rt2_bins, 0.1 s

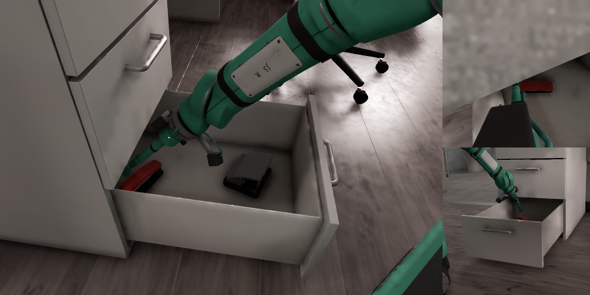R 781 270 164, 49 48 -73, 55 -82 -18, 40. Camera 287 397 676, 57 -47 -67, -61 -79 5

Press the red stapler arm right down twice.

0 129 130 120 128 128 128 0
